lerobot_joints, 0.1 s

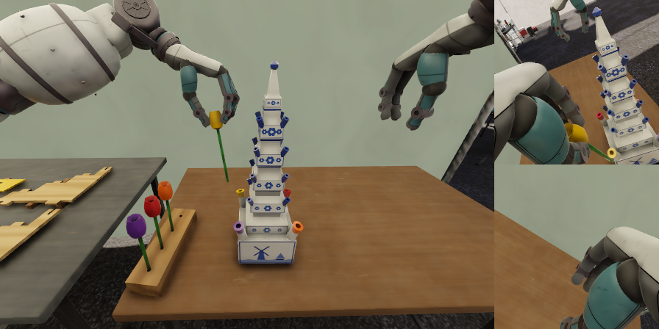R joints 144 57 -74 109 83 -88 43, 727 -233 1143, 0 0 -100, 98 17 0, 49, tips 21 23 153, 29 93 154, 6 93 154. L joints 136 53 -72 93 128 -79 -24, 710 172 1125, -16 -19 -97, -27 95 -15, 22, tips 22 -37 152, 30 -79 154, 6 -80 154. Torso joints 265. Head 10 28. Camera 272 16 1241, 87 15 -47, 17 -98 0
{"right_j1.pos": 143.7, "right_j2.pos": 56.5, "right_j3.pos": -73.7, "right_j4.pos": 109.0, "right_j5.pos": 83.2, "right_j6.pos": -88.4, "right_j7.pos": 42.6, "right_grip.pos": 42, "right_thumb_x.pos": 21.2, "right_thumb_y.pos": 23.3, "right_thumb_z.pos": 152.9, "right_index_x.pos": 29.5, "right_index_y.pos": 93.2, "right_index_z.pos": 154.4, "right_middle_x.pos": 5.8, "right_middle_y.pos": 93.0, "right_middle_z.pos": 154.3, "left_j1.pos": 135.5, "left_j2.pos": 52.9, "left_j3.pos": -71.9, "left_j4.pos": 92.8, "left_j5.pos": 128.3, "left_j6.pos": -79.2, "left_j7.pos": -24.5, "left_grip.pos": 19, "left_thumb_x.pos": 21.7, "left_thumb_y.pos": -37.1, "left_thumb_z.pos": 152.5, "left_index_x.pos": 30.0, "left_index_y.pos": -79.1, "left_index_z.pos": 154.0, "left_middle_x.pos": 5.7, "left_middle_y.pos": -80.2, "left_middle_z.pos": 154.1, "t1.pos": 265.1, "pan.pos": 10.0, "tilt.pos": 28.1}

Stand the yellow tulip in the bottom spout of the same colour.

{"right_j1.pos": 143.6, "right_j2.pos": 56.5, "right_j3.pos": -73.7, "right_j4.pos": 109.0, "right_j5.pos": 83.2, "right_j6.pos": -88.3, "right_j7.pos": 42.6, "right_grip.pos": 42, "right_thumb_x.pos": 21.4, "right_thumb_y.pos": 22.9, "right_thumb_z.pos": 152.7, "right_index_x.pos": 29.4, "right_index_y.pos": 93.3, "right_index_z.pos": 154.4, "right_middle_x.pos": 5.8, "right_middle_y.pos": 92.8, "right_middle_z.pos": 154.3, "left_j1.pos": 134.8, "left_j2.pos": 51.3, "left_j3.pos": -71.8, "left_j4.pos": 92.0, "left_j5.pos": 128.9, "left_j6.pos": -77.7, "left_j7.pos": -24.0, "left_grip.pos": 6, "left_thumb_x.pos": 23.6, "left_thumb_y.pos": -54.4, "left_thumb_z.pos": 147.5, "left_index_x.pos": 29.4, "left_index_y.pos": -67.1, "left_index_z.pos": 150.1, "left_middle_x.pos": 6.3, "left_middle_y.pos": -74.2, "left_middle_z.pos": 152.0, "t1.pos": 266.3, "pan.pos": 10.0, "tilt.pos": 28.2}
